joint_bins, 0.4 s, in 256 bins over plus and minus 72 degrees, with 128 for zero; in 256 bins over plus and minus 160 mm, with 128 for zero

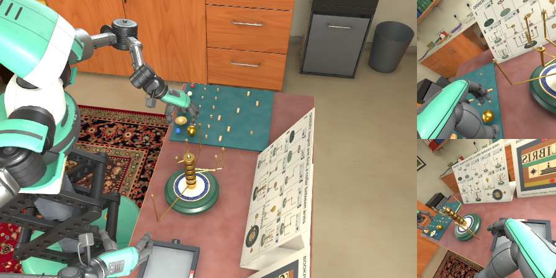R joints 107 134 -107 127 -45 59 -172, 296 -336 924, -8 88 -48, 96 -5 -27, 96, tips 15 -12 123, 21 106 124, 4 106 125, -13 107 122, -28 104 102. L joints 75 50 -70 134 41 -93 80, 448 98 886, 1 -5 -100, -100 -7 0, 51, tips 15 -14 125, 24 -80 126, 6 -80 125, -10 -40 66, -22 -39 59. Torso joints 189. Base. Camera 493 -870 1869, 3 67 -74, 100 -7 -2

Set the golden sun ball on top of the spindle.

128 128 128 128 128 128 128 255 128 128 128 128 128 128 128 128 128 128 128 128 128 128 128 124 131 121 121 118 133 132 134 128 128 128 128 128 128 128 128 128 128 128 128 128 128 128 128 128 128 128
